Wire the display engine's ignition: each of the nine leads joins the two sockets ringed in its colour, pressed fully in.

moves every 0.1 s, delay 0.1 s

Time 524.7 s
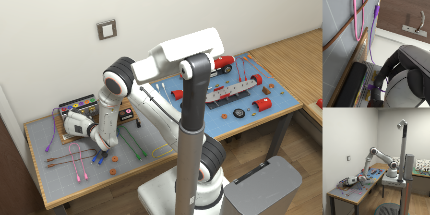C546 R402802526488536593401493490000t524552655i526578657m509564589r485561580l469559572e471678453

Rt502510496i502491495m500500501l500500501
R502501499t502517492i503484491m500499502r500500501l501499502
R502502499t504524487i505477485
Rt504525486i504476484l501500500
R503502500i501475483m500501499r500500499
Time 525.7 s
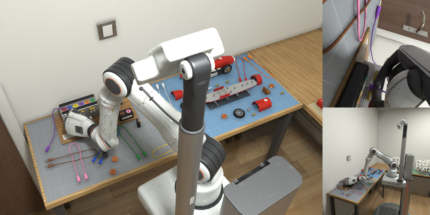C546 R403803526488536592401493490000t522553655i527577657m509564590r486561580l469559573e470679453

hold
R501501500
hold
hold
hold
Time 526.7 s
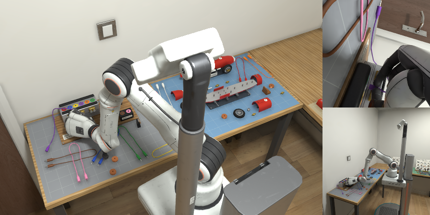C546 R403804526487536593401490490000t522553655i527577657m509564589r486561580l469559573e469681454

R502510498499500502500
R503511499
R502510499500500501500t507525486r500501499
R503510499
R503511499
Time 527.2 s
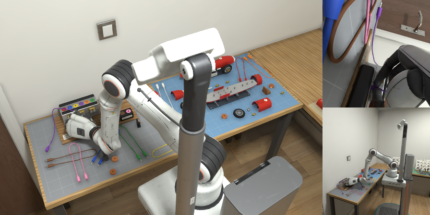C546 R403805525486535592401487490000t521553655i526577657m509564589r486561580l469559573e468683455

hold
hold
hold
R502505499t504513494i502487493
R501500500t501500500i500499500
R501499500t500499500i500501500
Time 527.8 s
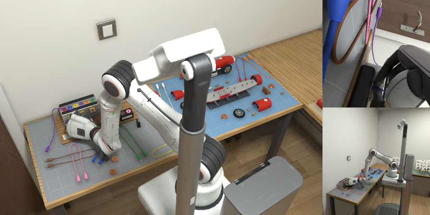C546 R403806525486536592401488490000t520553654i526578658m509564589r486561580l469559573e469683455

Rt500498500i500502500
Rt500498500i500503500
R501499500t500497500i500503500
R501498500t502491501i499510499m500498506r500497504l500499502
Rt504492500m500499508r500496505l501497508
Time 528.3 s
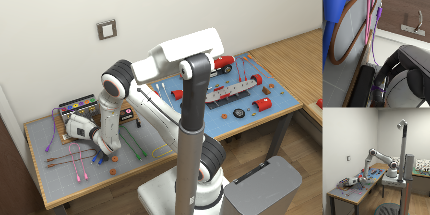C546 R403806525486536592401488490002t520550655i526581658m509564590r486561580l469559573e469683455

Rt504496500i499506499m500500508r500497510l500499506
Rm500500509l501499503
Rm500499507r500500506l500500502
Rl500500502
R502497499m500500503r500500503l500500502
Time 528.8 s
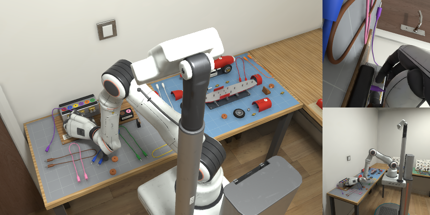C546 R403805525486536592401488490010t524544655i525589657m509562603r486557591l469557580e469683455

R502490497l501500502
R502483493r500500502l501500502
R503479481498500502500l501500502
R504480472494499505500l500499502
R502484477488496510500
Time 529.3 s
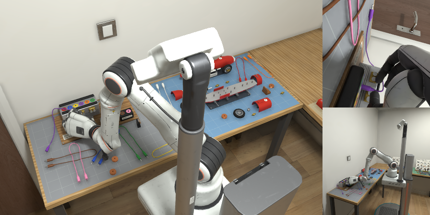C546 R404798517484539590402484490010t524544655i525589657m509562605r486557594l470556583e472674449

R500489488482494514500l500499501
R498492495478494515500
R495494496477494514500l501500501
R492496495476493513500
R490497496475493512500
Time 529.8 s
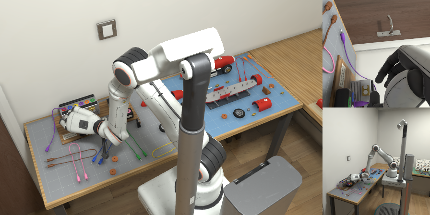C546 R400795512464562570410458490010t524544655i525589657m509562605r486557594l470556584e481668454

R489498497475492511500
R488499497475492509500
R486501497474491507500
R484502497474490504500
R483503497474489501500
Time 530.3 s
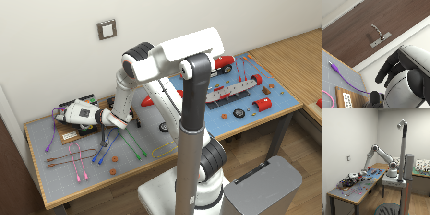C546 R392796507445579529418443501010t524544655i525589657m509562605r486557594l470556585e485671462

R481504498475489498500
R479505498476490494500
R478506497478491491500
R477507496482492487500
R477509496485494484500
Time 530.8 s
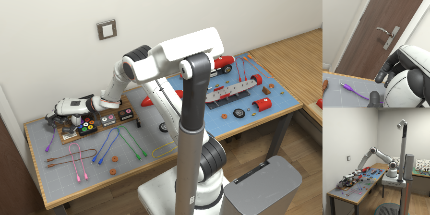C546 R381800503454587481411455509010t524544655i525589657m509562605r486557594l470556585e481682469

R479509496488497482500
R481509496491500481500
R483509496495502481500
R489508497498504484500
R494506499499505488500
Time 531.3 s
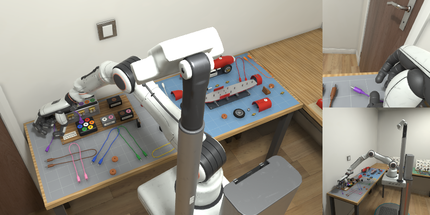C546 R371807500487592463401491511010t524544655i525589657m509562605r486557594l470556585e472692467

R498502500500504493500
hold
hold
hold
R500501493
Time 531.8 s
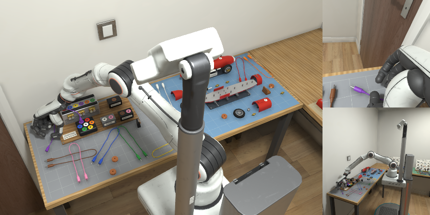C546 R370808500494593463401500516010t524544655i525589657m509562605r486557594l470556585e471692466

R499504487
R498512481
R498518481501501500500
R499519486
R501514493
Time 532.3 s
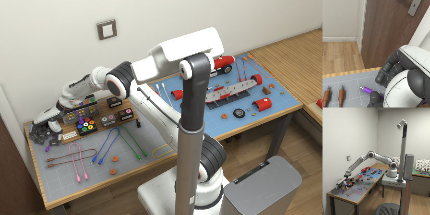C546 R369816491494593464401500517010t524544655i525589657m509562605r486557594l470556585e468693463

R502509498
R501505500
hold
hold
hold
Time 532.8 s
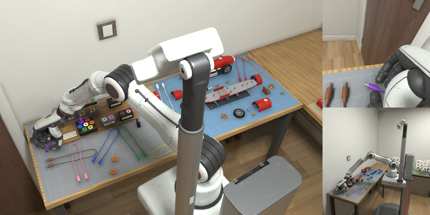C546 R369819491494593464401500517010t524544655i525589657m509562605r486557594l470556585e468694464

Rt500505500i500495500
hold
hold
Rt500503500i500495500
Ri501495500
Rt500502500i501495500
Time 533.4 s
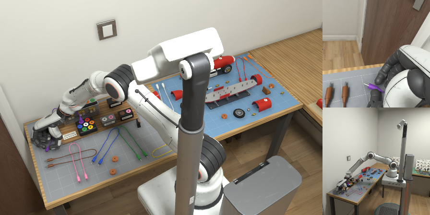C546 R369819491494593464401500517001t524550655i526582657m509562605r486557594l470556585e468694464

Rt500503500i501495500
Rt500504500i500495500
Rt500501499i500498499
R501500499t501504498i501496497m500500497r500500497l500500497
Rt501502498i501497497m500500495r500500496l500500496
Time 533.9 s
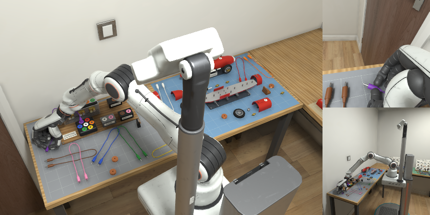C546 R369819491494593464401500517000t524551655i526579657m509562605r486557593l470556584e468694464

Rt501504498i501496498r500500496
Rm500500496r500501496l500501497
Rt500504499i500496499
hold
hold
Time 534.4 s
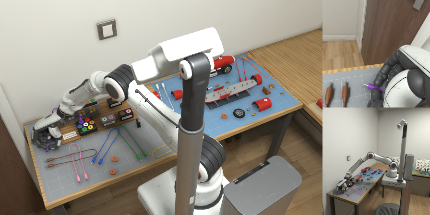C546 R369819491494593464401500517000t524552654i526578657m509562599r486558588l469557579e468694464

hold
R502490500
R502480500500500502500
R505469503504498509500
R509464506508496515500
R513462511511497518500
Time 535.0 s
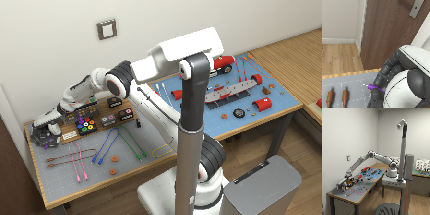C546 R370810492486594467402491515000t524552655i526578657m509562598r486558588l469557579e473685462

R516465515514499518500
R518470519516501516500
R520472523519504514500
R522475526521506511500
R522478526523507508500
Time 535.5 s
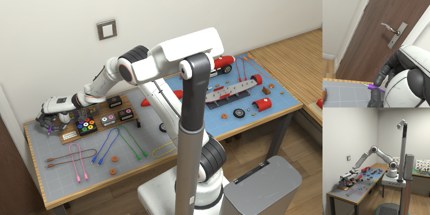C546 R377792504457590498410458508000t524552655i526578657m509562598r486558588l469557579e484669459

R522480527525508505500
R521483526526508501500
R520485527526509498500
R518488526525509496500
R517489526525510493500
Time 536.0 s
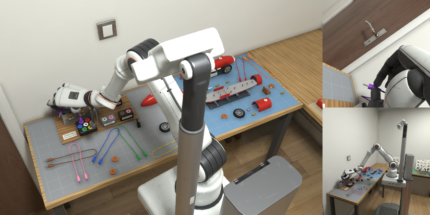C546 R388781522456578545413451500000t524552655i526578657m509562598r486558588l469557579e489662454

R516490526525510490500
R515491526524510488500
R514494524522510487500
R513495523522510485500
R511497520520510483500
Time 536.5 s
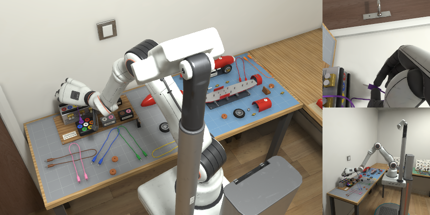C546 R397776538481556581405470499000t524552655i526578657m509562598r486558588l469557579e487662451

R509499516518510482500
R505501510513508485500
R502502504508505489500
R500500501505502494500
hold
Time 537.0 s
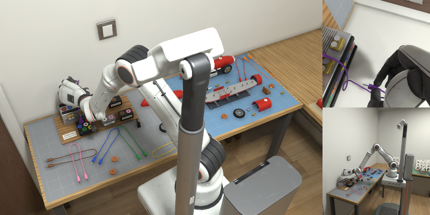C546 R402775545505536593400495508000t524552655i526578657m509562598r486558588l469557579e481665449

hold
hold
hold
R501505500499500500500i501496498
R501513500
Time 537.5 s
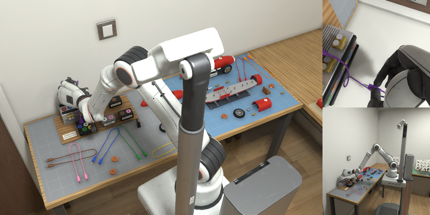C546 R402776545506536593400496508000t524552655i526578657m509562598r486558588l469557579e480666449

R501523500499500501500
R501528499499500501500
R501524499
R501516499
R502509499
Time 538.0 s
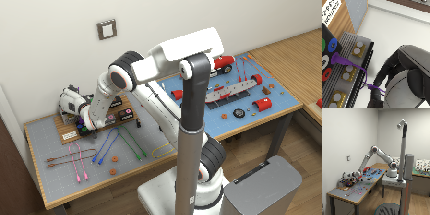C546 R401789545506537593400495508000t524552655i526578657m509562598r486558588l469557579e475674453

R502507499
R501505500
R501503500
R501501500
hold
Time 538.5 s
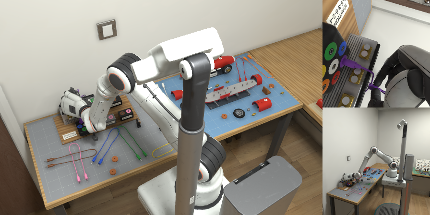C546 R401791545505537593400495508000t524552655i526578657m509562598r486558588l469557579e474676454

hold
Rt502504499
Rm500500501r500500501l501500501
hold
Rm500500502
hold
Rr500500501
R502500500
R502501500
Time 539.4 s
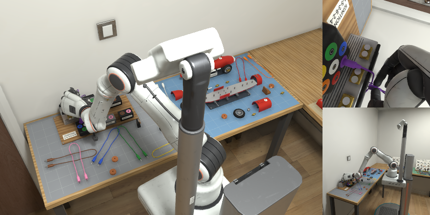C546 R401792545505537593400495508000t524552655i526578657m509562600r486558589l470557580e474676454

R502502499
R502502499
hold
R502501500t502505498i501494497r499500500
R502501500
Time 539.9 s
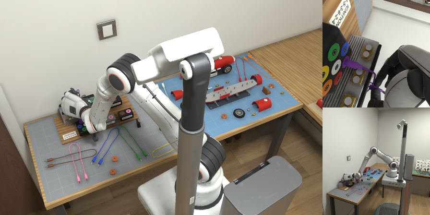C546 R401792545505537593400495508000t524552655i526578657m509562600r486558589l470557580e473676454

R502501500t501506497i501493497m500500499r500500499
R502501499
R502501499t501508497i501492496m500500498r500500498l500500499
hold
Rt502509496i502491495l500500499
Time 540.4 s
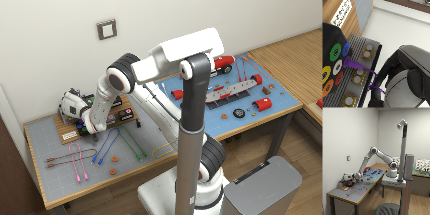C546 R402793545505537593400495508000t524552655i526578657m509562598r486558588l469557579e473676454

hold
Rt502510495i502490494m500500499r500501499l501500499
hold
Rt502511495i502489494m500500498r500501498
hold
Rt502513494i502488493l500500499
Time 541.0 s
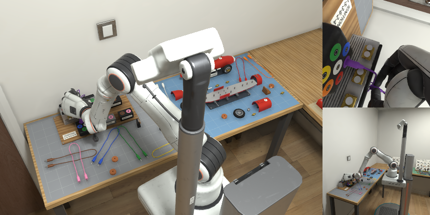C546 R402793545505537593400495508000t524552655i526578657m510562597r486559586l470557578e473676454

hold
Rt503514494i503487493m499500499r500500499
hold
Rt503515493i503485492m500500499r500501499l501501499
hold
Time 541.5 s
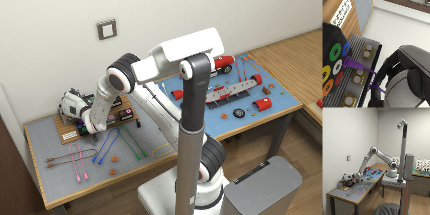C546 R402792545505537593400495508000t524553655i527578657m509562595r486559585l469557577e473676454

Rt502516492i502484491m500501499r499501498l500501499
Rt503517491i503483490l500500499
hold
Rt503518491i502482489m500500499r500500499l501500499
hold
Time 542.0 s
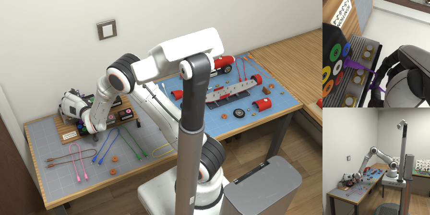C546 R401793545505537593400495508000t524553655i529578658m509563594r486559583l469558576e473676454

Rt503519490i501481488m500500498
Rt503520489i501480487r500501499l500500499
Ri502479487
R501498500500500500500m500500498r500501498l500501498
Rt504517491i504482490m500501497r500501497l500501498
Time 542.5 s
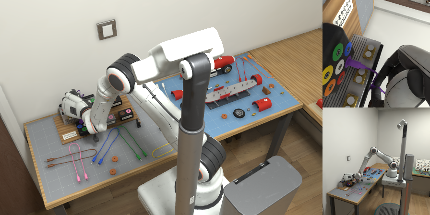C546 R402793545506537593400495508000t523554655i526578658m509563592r486560582l469559574e473677455

Rt503513493i503486492m500501496r500501497l500501497
Rt503513494i503487493
Rm500500499
R500499500l501500500
R500501499500500501500
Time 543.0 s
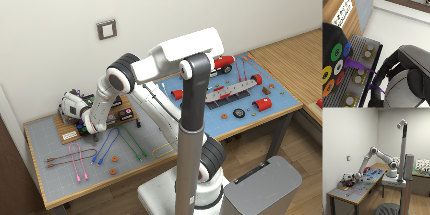C546 R402793545506537593400495508000t524553656i528577658m509564588r486561579l469559572e473676454

R500502498500500503500t502514493i501486492
R501504499500500503500t503516491i502484490
R501506499500500502500t504519490i503481488
R501507499500500502500t505522488i505479486
R502508498500500502500t506524487i505477485
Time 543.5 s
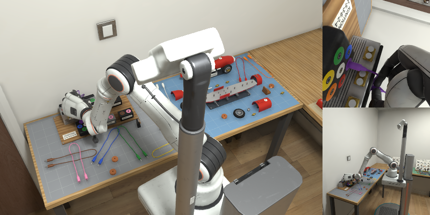C546 R401794545504537593401491508000t521553655i526577658m509564588r486561579l469559572e472678455

R502509499500500502500t507526485i506475483
R502510499
R501510499
R501507499
hold
hold
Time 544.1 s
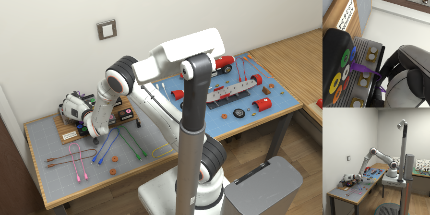C546 R402795545503536593401489508000t521553655i526577658m509564588r486561579l469559572e472680456

hold
R501503499i506476483m500500501l500500501
R501500500t505516491i503486489m500500503r500499502l501499504
R501499500t504500498i501502496m500498510r500498505l501498505
Rt503492499i499511498m500498514r500498509l501498507
R501499499t503490501i499512500r500498507l500498505
Rt503490501m500500507l500499503
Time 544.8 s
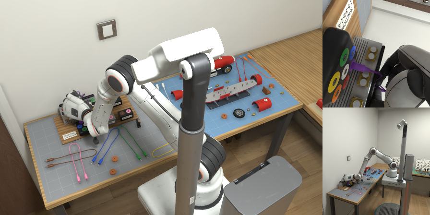C546 R401795545503537593401490508001t523550654i526583655m509561600r486559586l469557578e472679456

R502500499t503492501i499503501m500500503r500500503l500500502
Rm500500502r500500503l501500502
Ri500499500l501500502
R503501499r500500503l501500502
Rt503498502r500499502l500500502
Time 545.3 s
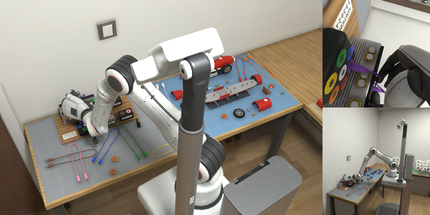C546 R401795545503537593401489508011t524543654i525589657m509561605r486558592l470556583e472679456

Rr500499502l500500502
R503500499l500499502
R502495498l501499501
R502489495t503499501
R501484484
R500481473t499502500
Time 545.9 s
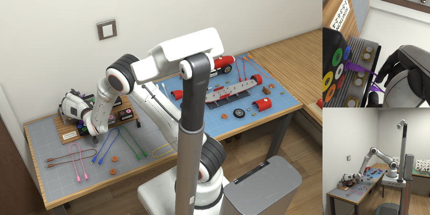C546 R402792543503537593401489508012t527542656i525589657m509561605r486557594l470555585e474675453

R505487466t498503499
R511493465
R514498472t499501499
R512499479
R507500488
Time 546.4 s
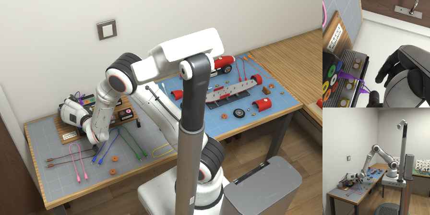C546 R405787526503537593401489507009t525545655i525589657m509561605r486557594l470555585e475668444

R503499496
hold
hold
B500499500
B499494500
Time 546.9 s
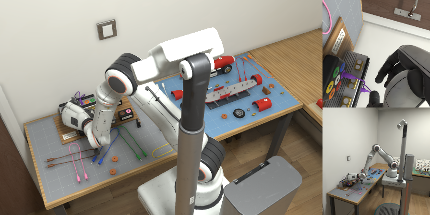C546 R406787524503537593401489508009t525545654i525589657m509561605r486557594l470555585e475668444

B498484500
B496472500
B494461500
B493452500
B492446500
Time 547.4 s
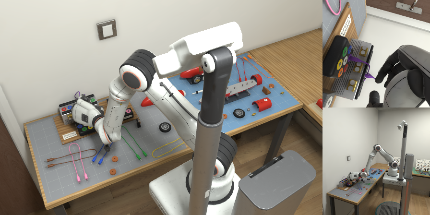C546 R425787533504537593401489508009t525545654i525589657m509561605r486557594l470555585e490668451

B492441500
B491437500
B491436500
B491437500
B492442500
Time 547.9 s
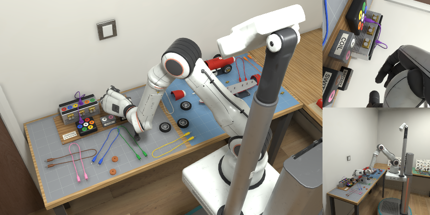C546 R453787546503537593401489508009t525545654i525589657m509561605r486557594l470555585e521668465

R500499499 B492446500
B493454500
B494464500
B496475500
B498485500
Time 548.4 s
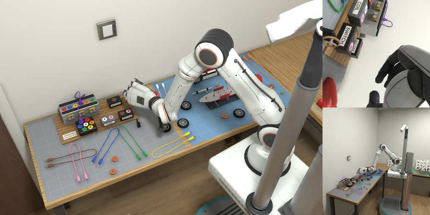C546 R475787555503537593401489507009t525545654i525589657m509561605r486557594l470555585e543668475

hold
hold
hold
hold
hold
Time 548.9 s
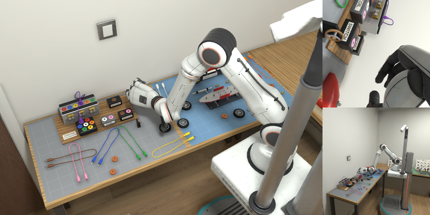C546 R476787556503537593401489508009t525545654i525589657m509561605r486557594l470555585e544668475

R511496504498506501500t499495500i499504499
R521495508496512501500t499489501i499510500
R534495512494515502500t497485506i497515506
R545496516493518502500t494487511i497513510
R550497519493520502500t495492509
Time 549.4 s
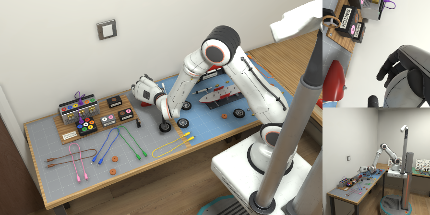C546 R490786561521545587405488529031t522530660i522604663m509562605r486557594l470555585e548664474

R550498520493519502500t499496505i499503505
R550499519494519502500t501499501
R551499520494520502500
R549500519494520503500
R550499520495520504500t501499500
